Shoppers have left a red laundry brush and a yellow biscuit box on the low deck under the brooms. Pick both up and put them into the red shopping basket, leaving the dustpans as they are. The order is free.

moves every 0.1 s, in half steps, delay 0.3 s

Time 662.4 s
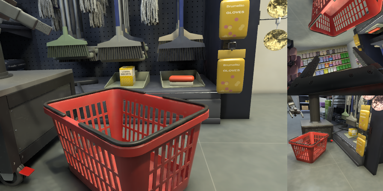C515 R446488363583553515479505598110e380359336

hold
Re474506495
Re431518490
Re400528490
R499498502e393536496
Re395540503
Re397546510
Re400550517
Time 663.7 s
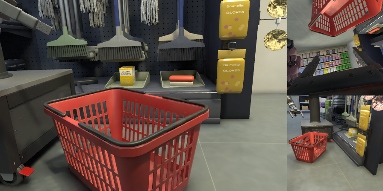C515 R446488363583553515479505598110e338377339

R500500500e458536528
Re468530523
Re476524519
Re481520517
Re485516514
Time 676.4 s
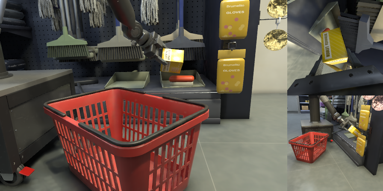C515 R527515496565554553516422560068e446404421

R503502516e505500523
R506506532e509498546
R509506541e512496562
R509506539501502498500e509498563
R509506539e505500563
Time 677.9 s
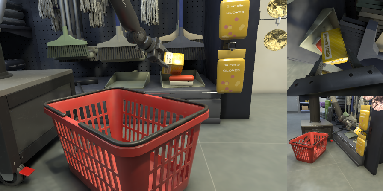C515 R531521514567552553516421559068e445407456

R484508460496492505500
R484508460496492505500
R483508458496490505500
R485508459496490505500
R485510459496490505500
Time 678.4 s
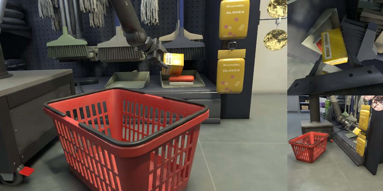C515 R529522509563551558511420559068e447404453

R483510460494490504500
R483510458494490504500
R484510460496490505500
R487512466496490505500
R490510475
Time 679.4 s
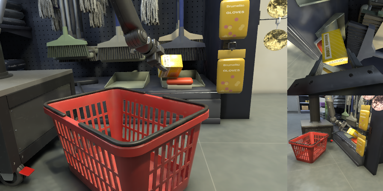C515 R524522494554551567501420560069e449403445

R511470523482506508500
R512474532480506508500
R514480539478508509500e517452540
R514488539476508508500e509464546
R511504534481506506500
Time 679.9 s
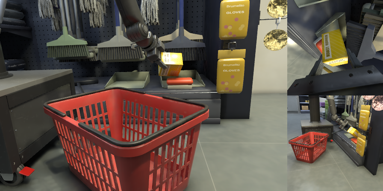C515 R526519497553559560507426567069e454391449

R510516527486504503500
R508524518490504503500
R507522515493502502500
R502516507
hold
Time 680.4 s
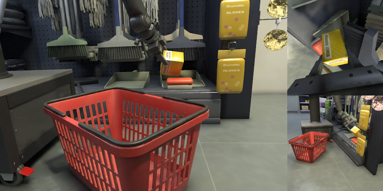C515 R529519506552572546515439578069e453390459

hold
hold
hold
hold
hold
hold
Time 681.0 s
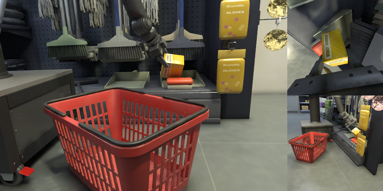C515 R529522507552573544516441579069e452392460

hold
hold
hold
hold
hold
hold
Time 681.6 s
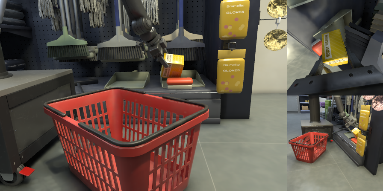C515 R529522507552573544516441579069e452392460

R500500489497496501500
R499500480497492501500
R496500475499490502500
R496502475499488502500
R496502475499488502500
R497502478500490500500
R497500486e502502484
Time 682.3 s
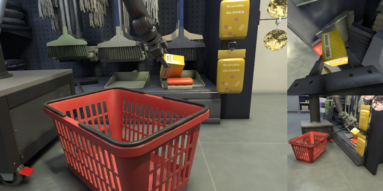C515 R529522503548574547511442581069e453392455

Re501500492
R499502496496500501500
hold
hold
hold
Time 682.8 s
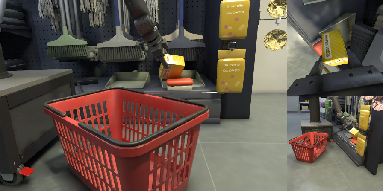C515 R528522500546574550507441581069e453393452

hold
hold
hold
hold
hold
hold
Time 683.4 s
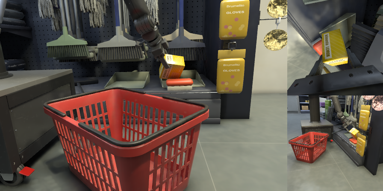C515 R528522500546574550507442581069e453393452

hold
hold
hold
hold
hold
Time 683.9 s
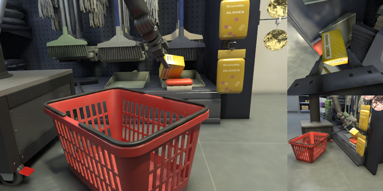C515 R528522500546574550507441581069e453393452

hold
hold
hold
hold
hold
hold
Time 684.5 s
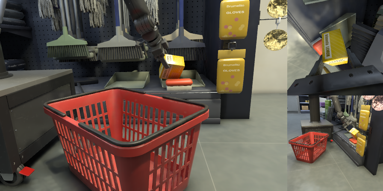C515 R528522500546574549507442581069e453393452

hold
hold
hold
hold
hold
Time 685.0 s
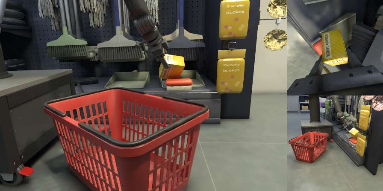C515 R528522500546574550507442581069e453393452

hold
hold
hold
hold
hold
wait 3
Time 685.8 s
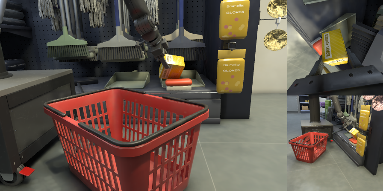C515 R528522500546574550507442581069e453393452

hold
hold
hold
hold
hold
hold
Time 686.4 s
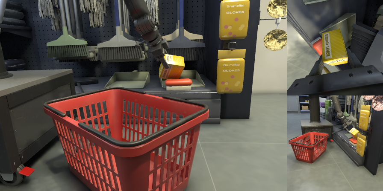C515 R528522500546574550507441581069e453393452

hold
hold
hold
hold
hold
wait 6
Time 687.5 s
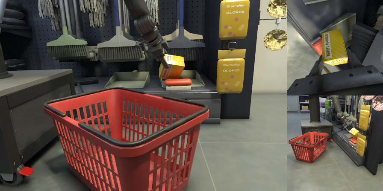C515 R528522500546574549507442581069e453393452

hold
hold
hold
hold
hold
hold
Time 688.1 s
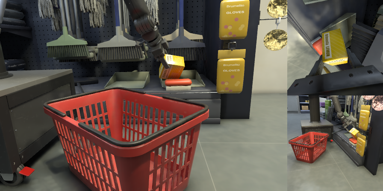C515 R528522500546574549507442581069e453393452

R501478498
R503454499497504501500
R515444493504520506500
R523456483512538513500
R532472471517554517500
R537482467520564516500
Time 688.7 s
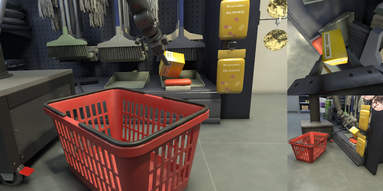C515 R529516499547575547512442581069e457384452

R538490471522568514500
R538494482526568511500
R537500492529568508500
R534504499530566506500
R533504501528564504500
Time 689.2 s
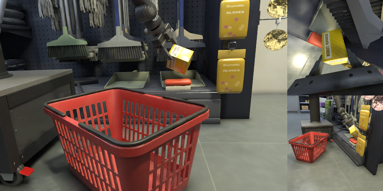C515 R538511492558575532557434549069e458380454

R530506504527558501500
R524520504520540499500
R518532504511524498500
R509538503505510498500
R504534506
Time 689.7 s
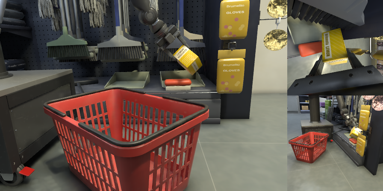C515 R546514492568571517573431498069e452389464

R491522501500500500500
R478508503501500503500
R471496504501502504500e521462501
R467498503500502506500
R467498503502502507500
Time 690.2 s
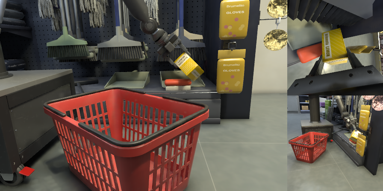C515 R545521493568571516573432493069e447399465

R468498501502502507500
R470498502500502506500
R473500503
R484498503499500502500
R493500502501500503500
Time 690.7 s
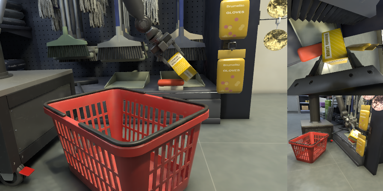C515 R537520494565575515576436491069e451390466

R500498500
hold
R496500499
R484500503500498500500
R467500503
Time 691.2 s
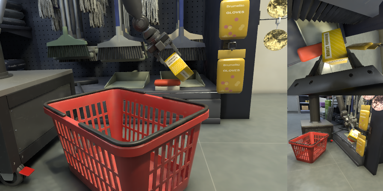C515 R535520494564576515577437491069e452388467

R458498504500498500500
R456498503500496500500
R456500503
R456500503499496502500
R458500504
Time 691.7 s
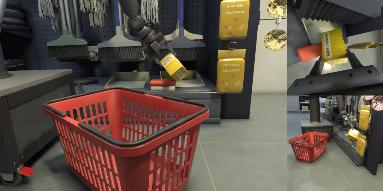C515 R527520495564575516577437493069e454384467

R465496502500498500500
R480476501
R494454498e517450493
R498438489e522434485
R495436477
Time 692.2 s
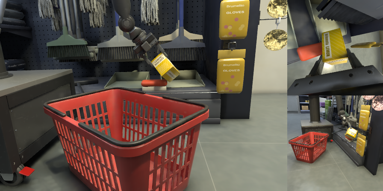C515 R518519495563576517577437494069e455379468

R494450476
R494468481
R494484487
R498488493
hold
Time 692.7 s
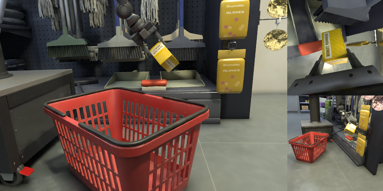C515 R517506491563576517577437494069e459365464

hold
hold
R487496476501506503500
R473492450504512506500
R460486416506520508500e517470436
R450482395509526510500
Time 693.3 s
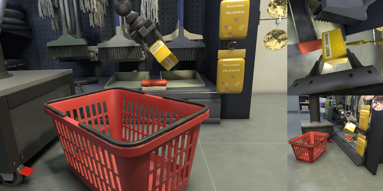C515 R516505490563576517577437494069e460363463

R443480382509530512500
R439480378509532512500
R436482377510532514500e504468400
R434486376512534515500e498470387
R428488381515534518500e490474380
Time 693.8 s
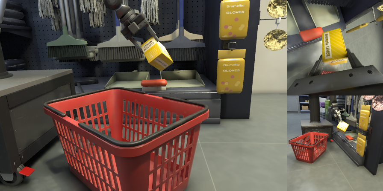C515 R504501466559580509579445474069e463354444

R420492384516536521500e481476374
R413496388519536524500
R409500393522538527500
R405506398523540532500
R407514403522538533500
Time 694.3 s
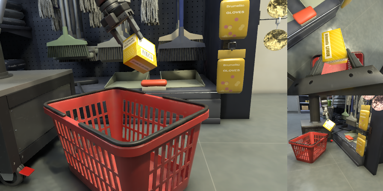C515 R486498435548588503574462445069e460347412

R421546419517532529500
R439580438513526522500
R465608468506514513500e471604462
R486618486e479618488
R498624499500500500500
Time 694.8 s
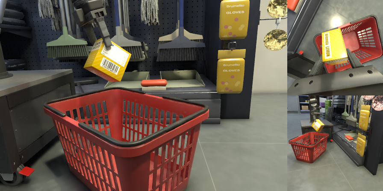C515 R464505411525597508558492419069e449352385

R498624499
R500624500
R500620500
R500612500
R500598500
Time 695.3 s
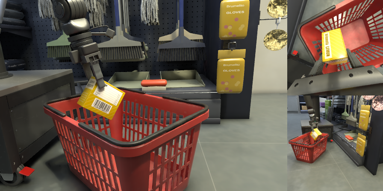C515 R461536408522597509555496417069e442383386

R500572500
R502548501e486548533
R502530501498500499525e505526540
Re510512531
hold
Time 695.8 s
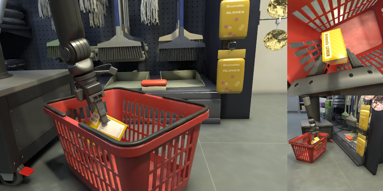C515 R461561408522597509555495417069e434406393

hold
R500500500
R500500500
hold
hold
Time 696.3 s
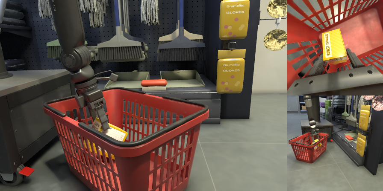C515 R461563408522597508555495417081e435407396

hold
hold
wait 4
R500474500
R500446500
R503410499
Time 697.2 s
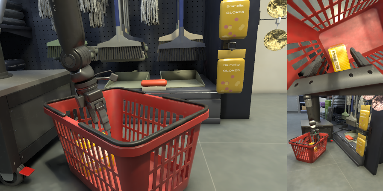C515 R461563408522597508555495417094e435407396

R502388501
R506372506501504498500
R513374522501506496490
R534398553502514488500
R557428584505522480500
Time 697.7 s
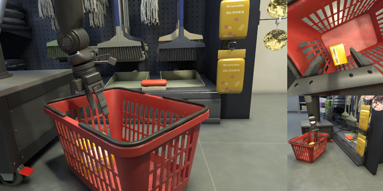C515 R461544408522597508555494417094e447384394

R569460610506528477500
R573478615507530475500
R569492622508530477500
R565498621509528480500
R557504627511526487500
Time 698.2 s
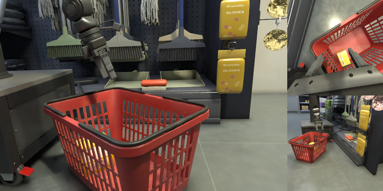C515 R473524427537593506539491408084e456372407

R550512626513526492500
R543520628513524498500e501540579
R534526629512522502500e496542583
R532530630513522505500
R531530628513520507500
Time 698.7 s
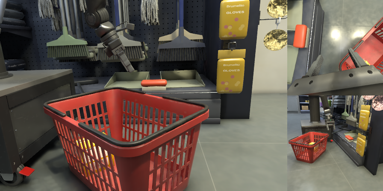C515 R488525459549587504514497401084e458380427

R525528613513518507500
R521522597511516506500
R516516569507512505500e483526553
R511510546503508503500
R506506524502504501500
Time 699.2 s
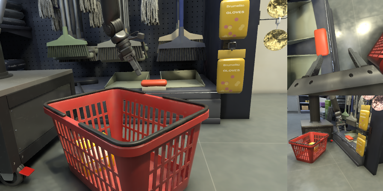C515 R495533490545589505496507400084e455389450

R503502514
R502500505502500501500
R501498503
R500500500
hold
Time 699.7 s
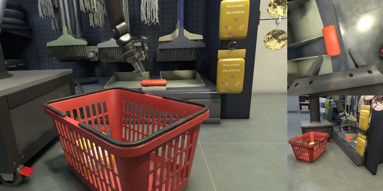C515 R497535499544590505490510401084e453392456

R502504501
R506518506
R512538513
R516550514502500501500
R519552511
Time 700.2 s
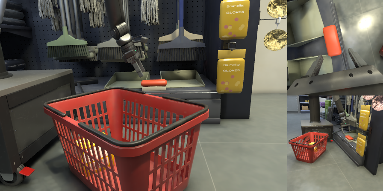C515 R498536499543590505490510401084e452394457

R517544506
R512536502e459536555
R511520500e471516558
R507504505500498500500
hold
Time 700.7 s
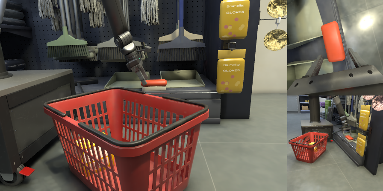C515 R502547502543590506490511401084e442406467

R500498500500500500460
R500500500500500500460
R500500500500500500460
R500500500500500500460
R500500500500500500460
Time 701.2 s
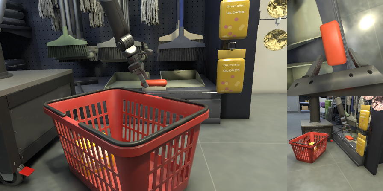C515 R503549502543590506490511401083e440407471

R500500500500500500490
R498498499500500500490
R496486499500500500490
R494470500
R491450501
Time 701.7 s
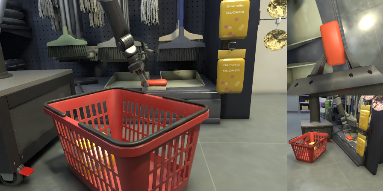C515 R503549502543590506491511401062e440407471

R487438500
R487442500
R488456498
R492476499
hold
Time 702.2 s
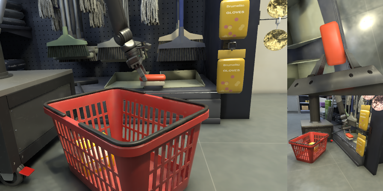C515 R501539502543590506491511401061e450392467

hold
hold
R494490475496496499500
R489482447495494496500
R482472413491490495500
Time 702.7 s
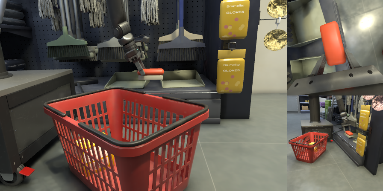C515 R499534502543590506491511401061e452389466

R475464393489486494500
R470458377487484493500e530450405
R469458372487484493500e522452402
R467458371487484495500e516454408
R467458371487482495500
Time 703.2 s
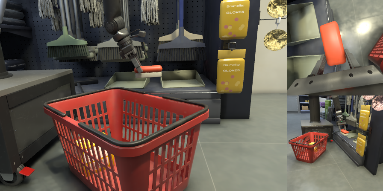C515 R494527480546589504501504400061e459379449

R461462371488482498500
R455468371489482502500
R447474375493480508500
R439480378496476511500
R429488383500474517500e476470383
